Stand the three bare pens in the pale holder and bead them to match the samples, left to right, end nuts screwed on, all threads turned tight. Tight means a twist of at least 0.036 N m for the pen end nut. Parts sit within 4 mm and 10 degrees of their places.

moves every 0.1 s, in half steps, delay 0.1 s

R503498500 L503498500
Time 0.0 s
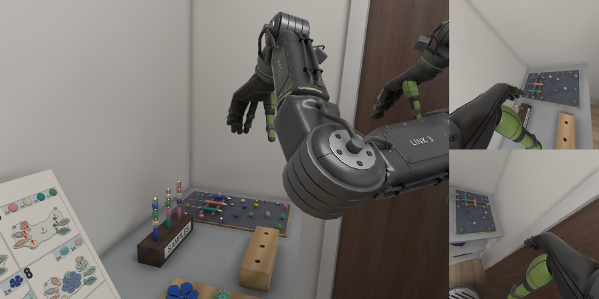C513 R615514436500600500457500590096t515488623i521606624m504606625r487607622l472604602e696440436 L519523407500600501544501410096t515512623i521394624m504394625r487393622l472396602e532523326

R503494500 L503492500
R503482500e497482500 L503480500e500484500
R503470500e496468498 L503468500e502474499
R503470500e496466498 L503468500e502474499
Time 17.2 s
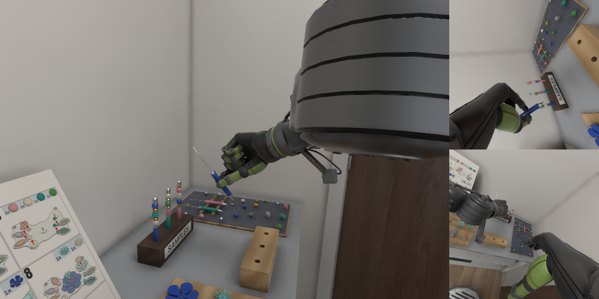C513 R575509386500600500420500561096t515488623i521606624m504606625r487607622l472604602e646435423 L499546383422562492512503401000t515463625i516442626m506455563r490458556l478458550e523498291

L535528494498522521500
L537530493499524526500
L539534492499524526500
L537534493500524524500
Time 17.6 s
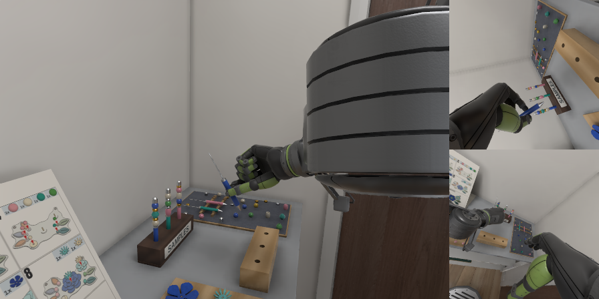C513 R575509386500600500420500561096t515488623i521606624m504606625r487607622l472604602e646435423 L505551382413550504497502400000t515463625i516442626m506455563r490458556l478458550e524504287

L534534493503526525500
L533536491504526526500
L531538492506524525500e510534483
L530538493506524525500
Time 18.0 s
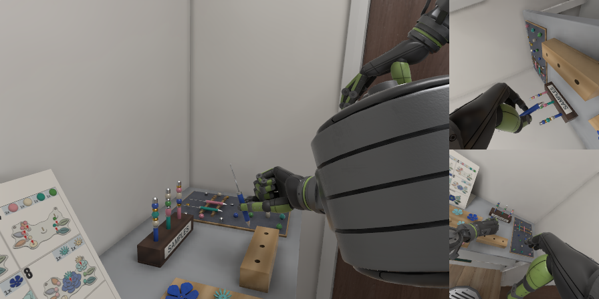C513 R575509386500600500420500561096t515488623i521606624m504606625r487607622l472604602e646435423 L512559380408532521478501402000t515463625i516442626m506455563r490458556l478458550e526512282

L528538494508526524500
L527538493508524524500e518544474
L521530495507520520500
L516522495505514514500
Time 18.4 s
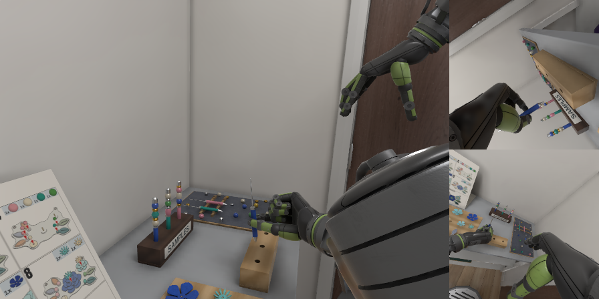C513 R575509386500600500420500561096t515488623i521606624m504606625r487607622l472604602e646435423 L518567379409514539461501408000t515463625i516442626m506455563r490458556l478458550e528520278

L512510499503508508500
hold
hold
hold
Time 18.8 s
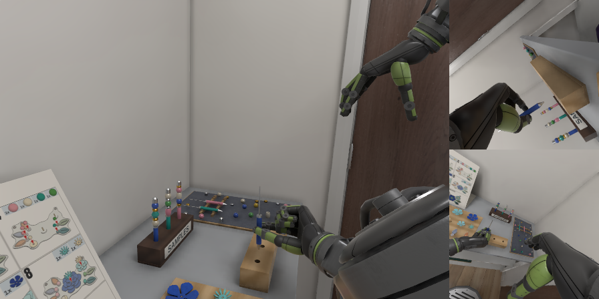C513 R575509386500600500420500561096t515488623i521606624m504606625r487607622l472604602e646435423 L520570379411507545454500411000t515463625i516442626m506455563r490458556l478458550e529523277

hold
R503498500
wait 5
L504518499506500508500
L506538498511500515500
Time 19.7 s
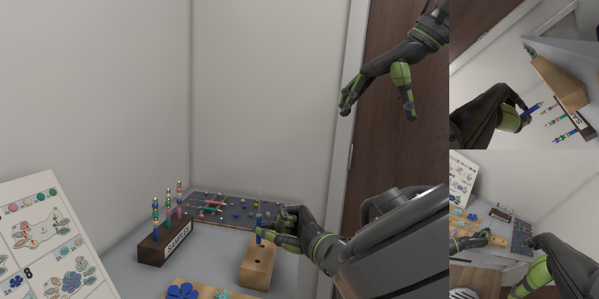C513 R575509386500600500420500561096t515488623i521606624m504606625r487607622l472604602e646435423 L520570379411507545455500411000t515463625i516442626m506455563r490458556l478458550e529523277

L507536500507500510500
L504522499502500503500
L503514500
L503512500
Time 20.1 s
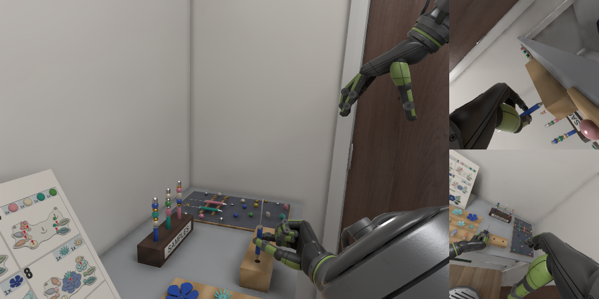C513 R575509386500600500420500561096t515488623i521606624m504606625r487607622l472604602e646435423 L520577379411498546454501411000t515463625i516442626m506455563r490458556l478458550e529529281

L503506500
hold
hold
L503508500
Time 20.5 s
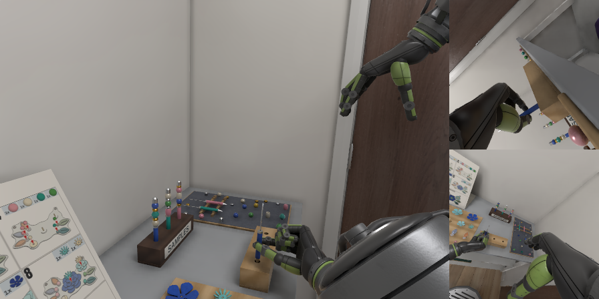C513 R575509386500600500420500561096t515488623i521606624m504606625r487607622l472604602e646435423 L520579379411498546454501411000t515463625i516442626m506455563r490458556l478458550e529530282

L503518500
L503522500e505518504
L503524500e507522503
L503524500
